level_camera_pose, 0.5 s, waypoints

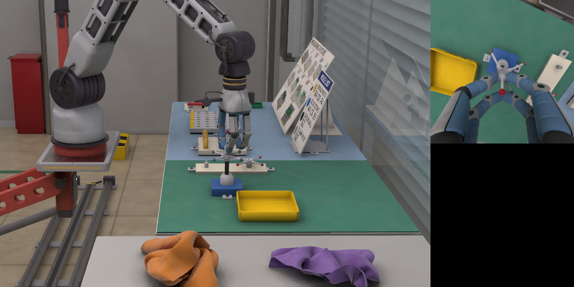R 53 531 1754, 0 100 0, -38 0 92, 9, tips 19 -12 146, 18 13 146, -18 5 144, -18 -6 144. Camera 1534, 0 29 96, 100 -1 0
R513633689500600500462500592009t500500500i500500500m500500500r500500500

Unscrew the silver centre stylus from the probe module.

R513633685500600500548500588013t500497500i500501500m500503501r500498500
